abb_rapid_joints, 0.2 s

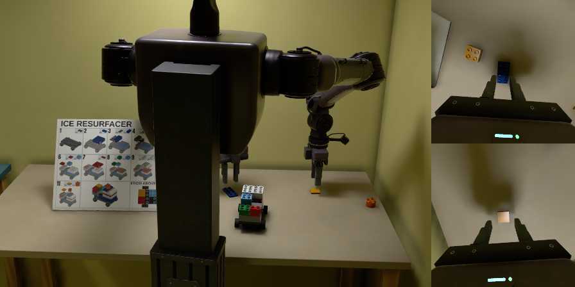R joints 83 37 -117 72 -58 3 23, 534 -276 53, 0 0 -100, -97 -25 0, 50. L joints 80 8 -115 78 -62 -4 17, 458 11 55, 0 0 -100, 59 -81 0, 29. Torso joints 810. Base. Camera -1221 -322 852, 91 21 -36, 22 -97 0
T_ROB_R: MoveAbsJ [82.6,37.2,-117.5,72.0,-57.7,3.3,22.6], vmax, fine, tool0;
T_ROB_R: g_MoveTo 49.6;
T_ROB_L: MoveAbsJ [80.5,8.0,-114.9,77.6,-62.3,-3.8,16.6], vmax, fine, tool0;
T_ROB_L: g_MoveTo 29.0;
Set_torso [810.4];
Set_base [0.0,0.0,0.0];

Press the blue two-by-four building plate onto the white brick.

T_ROB_L: MoveAbsJ [78.0,6.9,-116.1,74.4,-60.3,-4.4,15.0], vmax, fine, tool0;
Set_base [-0.1,0.0,0.0];
